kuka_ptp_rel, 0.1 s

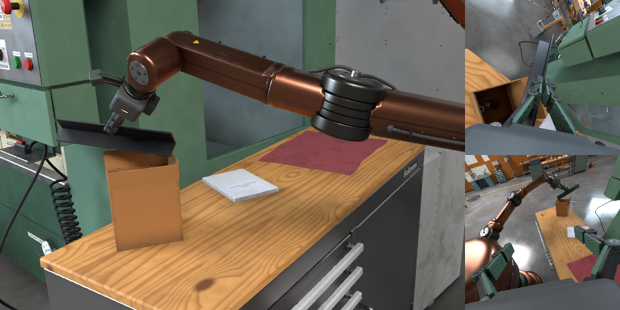R joints 90 61 -24 80 -50 88 -30, 508 -98 494, 2 88 -47, 100 -1 3, 138. L joints 94 79 -73 49 115 -52 -156, 834 644 262, 80 -13 -58, 30 -76 58, 4. Torso joints 320. Camera -146 1268 539, 66 -68 -30, -73 -69 -4

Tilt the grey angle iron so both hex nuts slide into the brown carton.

L: PTP_REL {A1 0.07, A2 0.12, A3 0.01, A4 0.14, A5 -0.05, A6 -0.07, A7 0.09}
L: GRIP(0.0)
